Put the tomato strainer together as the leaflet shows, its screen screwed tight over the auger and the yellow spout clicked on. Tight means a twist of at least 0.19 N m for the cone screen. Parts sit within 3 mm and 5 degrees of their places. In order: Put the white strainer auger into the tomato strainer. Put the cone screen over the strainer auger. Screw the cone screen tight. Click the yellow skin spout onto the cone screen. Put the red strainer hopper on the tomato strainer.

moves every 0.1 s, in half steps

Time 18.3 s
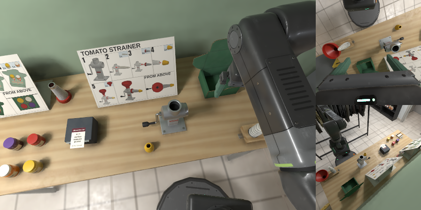C564 R553616312500600500400500510110e555557220

hold
B501496506
B504488520
B508477537
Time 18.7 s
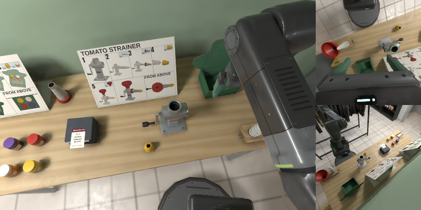C564 R552616313500600500400500506110e557557220

R506500501 B511468551
B512463558
B512463558
B511469551
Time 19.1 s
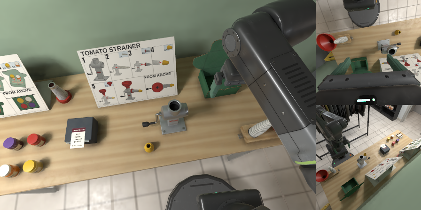C564 R550616315500600500401500488110e569557224

B508478537
B504489519
hold
hold
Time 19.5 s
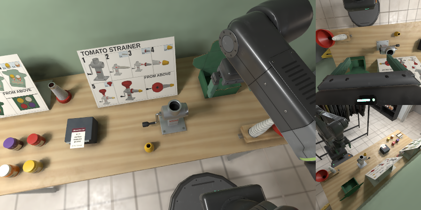C564 R548616316500600500401500483110e574557227

hold
hold
R523510497
R548524493500500500487
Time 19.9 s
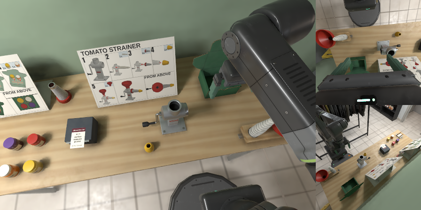C564 R551618316500600500401500483110e574557226

R568534489
R581540489500500500470
R590546487
R592552488500500500460
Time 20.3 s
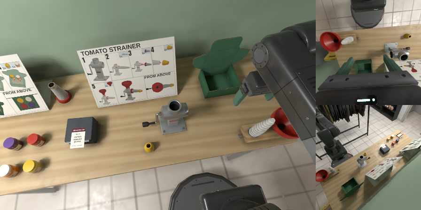C564 R570628313499600500401499483080e575557222

R590558487502500499474
R587564487500500497489
R581570489
R572574491
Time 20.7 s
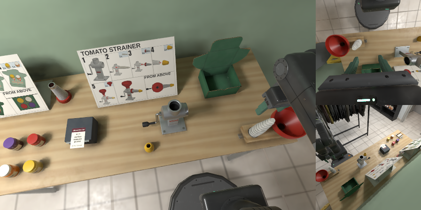C564 R588643311499600500401499483060e575557223

R561576493
R548572493
R532560495
R517544496
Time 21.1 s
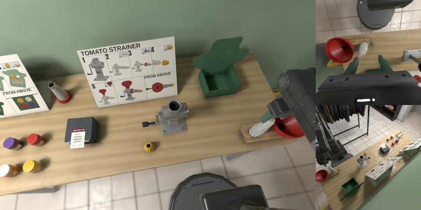C564 R597657309500600500401500483060e575557229

R507524499
R503510500
hold
hold
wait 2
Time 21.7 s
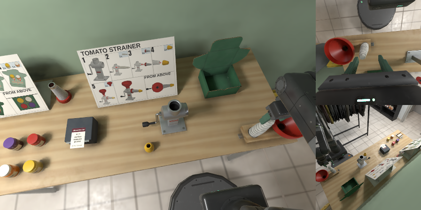C564 R598660309500600500401500483060e575557231

R503478500501494502500
R507456502501486502500
R510440503500478500500
R512434503500472500500
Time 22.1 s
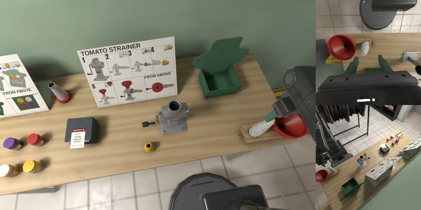C564 R599651310500600500404500474060e575557228

R512434503500466500500
R511440504500464500500
R509452505500464500500
R508466504500464500500
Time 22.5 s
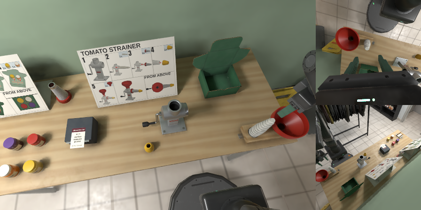C564 R602638311499600501414500449060e575557225

R507484502500464500500
R506500501500464500500
R504518502500462500500
R503534500500462500500
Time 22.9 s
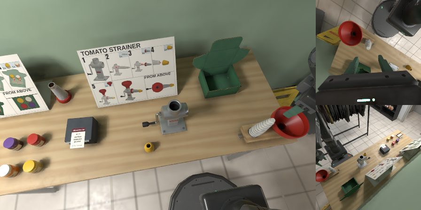C564 R603638311499600500432500427060e575557226

R502550499500464500500
R499560498500466500500
R497568500499468498500
R497566500500470497500
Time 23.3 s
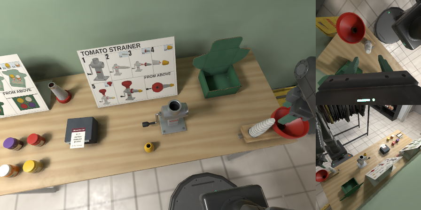C564 R603651311499600499454499411060e576557231

R499556498502478499500
R499542498501488502500
R499524498500494500500
R500510500
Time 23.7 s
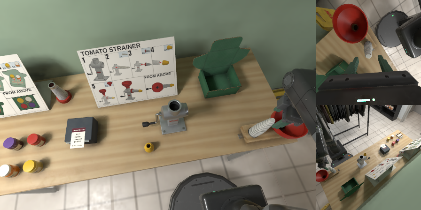C564 R603661311500600500465499406060e576558235

hold
hold
R499500498
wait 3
R502510499
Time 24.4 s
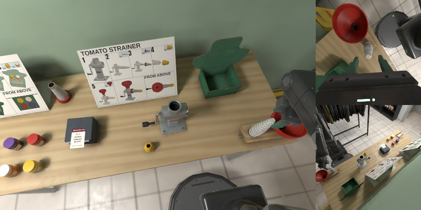C564 R603661311500600500465500406060e576558235

R502522499
R500532500
R500538500
R499544498
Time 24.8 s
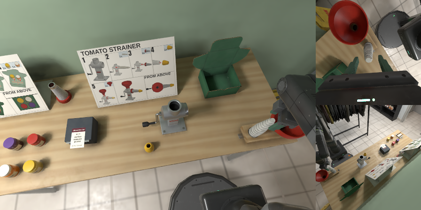C564 R604668311500600500465500406060e577558239

R499546498
R499546498
R500542500
R502534499
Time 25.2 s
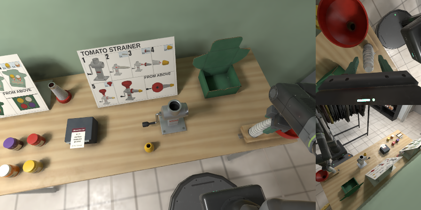C564 R604678311500600499465499406060e578559246

R500526497
R499516498
hold
R500502500
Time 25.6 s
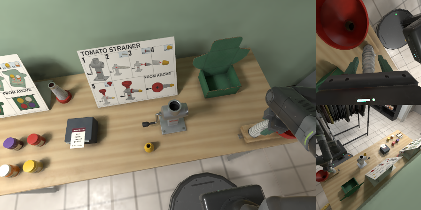C564 R604682311500600500465499406060e578560249

hold
hold
R499498498
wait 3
R498498497
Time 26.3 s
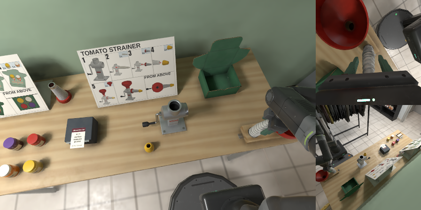C564 R604682311500600500465500406060e578560249

hold
hold
hold
R500500500500498500460
R500500500500498500460
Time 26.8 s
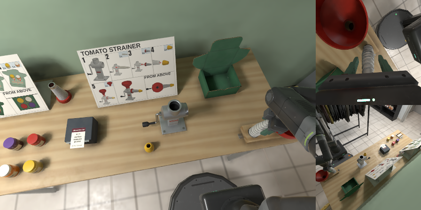C564 R603682311500600500466500406060e578560249

R500500500500500500460
hold
R500498497500500500461
hold
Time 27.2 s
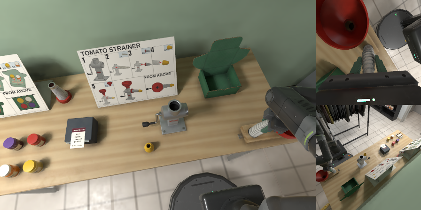C564 R604682311500600499466499406039e578560249

hold
hold
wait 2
R499480498
R499458498
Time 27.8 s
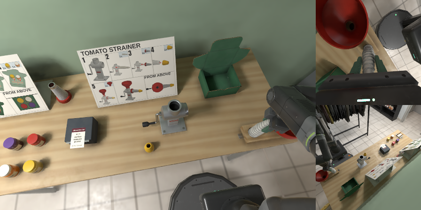C564 R604679311500600499466499406039e578560248

R499440498
R497430500498502501500
R494426499492504503500
R492428499487506506500
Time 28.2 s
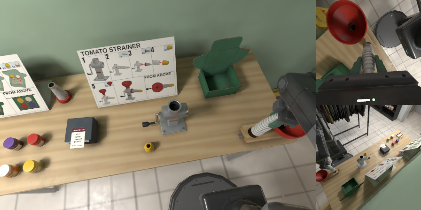C564 R603664311498600496464495407039e577558239

R488438497479510509500
R483450498473512511500
R478464502470514514500
R474474503470516517500
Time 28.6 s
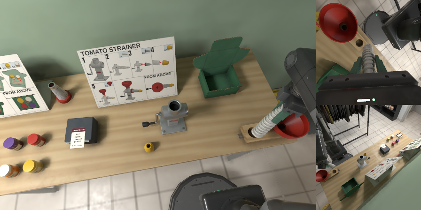C564 R599654311488596476456473414039e577559244

R470484504470518517500
R467490506470518517500
R463496509471518518500
R463502512472518520500
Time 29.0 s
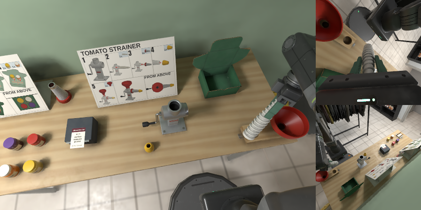C564 R591652313471586459451449429039e579562256

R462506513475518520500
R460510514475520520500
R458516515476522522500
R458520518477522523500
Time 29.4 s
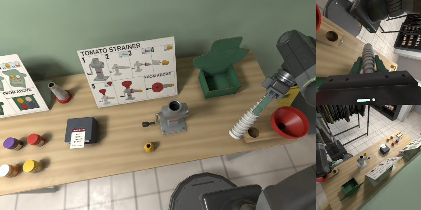C564 R582656316451571450451430449039e582567268

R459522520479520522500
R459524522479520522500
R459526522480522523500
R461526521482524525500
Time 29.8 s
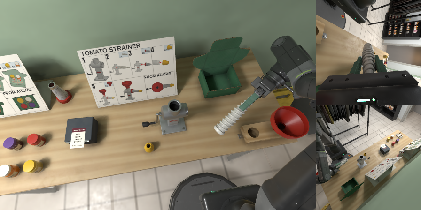C564 R573661322432553449458415468034e585573280

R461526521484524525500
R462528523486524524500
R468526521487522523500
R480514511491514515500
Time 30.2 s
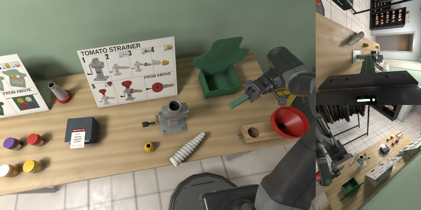C564 R566667327416534457470406484000e589580289

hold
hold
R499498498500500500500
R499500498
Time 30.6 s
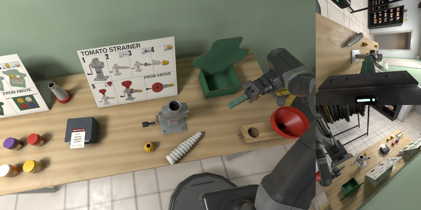C564 R565667327416533457470406486000e590580290

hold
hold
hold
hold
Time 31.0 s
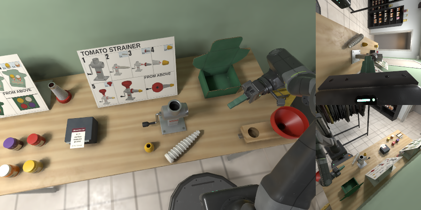C564 R565667327416533457470406486000e590581290

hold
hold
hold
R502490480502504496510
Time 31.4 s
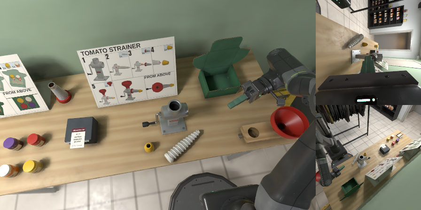C564 R566667326416533458470406486000e590581290

R506480462503510490520
R508476450503516485500
R510478446503520482540
R515482445504522479540
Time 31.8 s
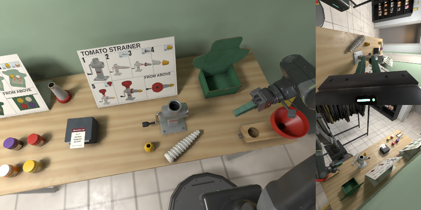C564 R568662316415544470457410488028e589571276

R522488447505524478540
R529500453506524475525
R537512460506524475513
R545524467504524476500
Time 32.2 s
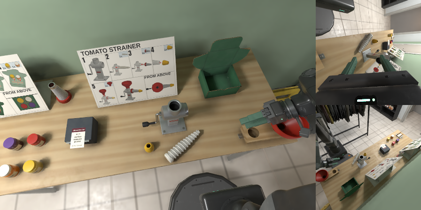C564 R575663306421560488440420494070e587563257

R549534471504524476500
R551540477503522478500
R549540481502520480500
R540534486503514485500
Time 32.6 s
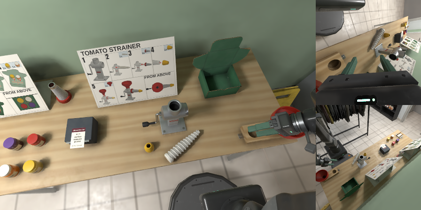C564 R587672301430571502429430504070e588561251

R528526490503510490500
R516516495501506494500
R508506497
hold
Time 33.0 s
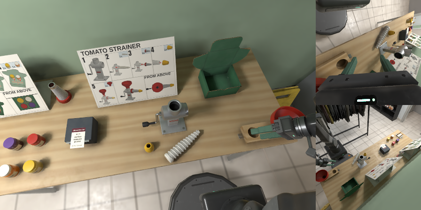C564 R590675300433574505426432506070e589561251

R499500498
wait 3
B500505500
B501514500
B502523500
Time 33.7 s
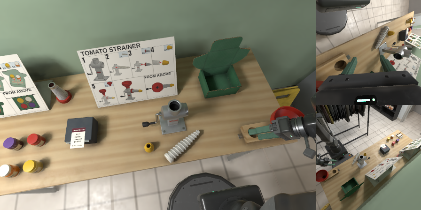C564 R586675300432574505427432506070e586561250

B503532500
B503541500
B504549500
B504555500
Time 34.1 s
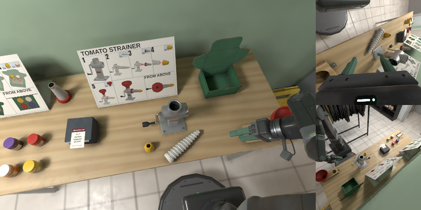C564 R567675298433574505426432506070e569561249

B505559500
B505563500
B505566500
B505568500
